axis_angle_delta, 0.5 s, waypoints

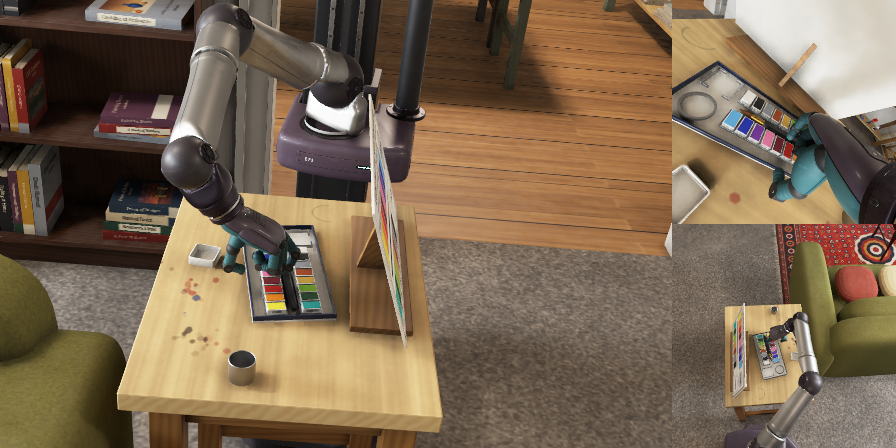R 615 -38 33, 0 0 -100, -23 97 0, 30, tips 16 16 109, 16 79 110, 6 44 74, -10 40 66, -21 39 60. Base. Camera 1713 167 818, -85 -7 -52, -13 99 9

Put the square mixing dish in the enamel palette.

position: -6.3 -10.9 -0.4; rotation: 0.00 -0.01 -1.00 16.0; gripper: 3.3; thumb: -0.1 -0.2 0.0; index: 0.0 0.0 -0.1; middle: 0.0 0.0 0.0; ring: 0.0 0.0 0.0; little: 0.0 0.0 0.0
base: 0.0 0.0 0.0
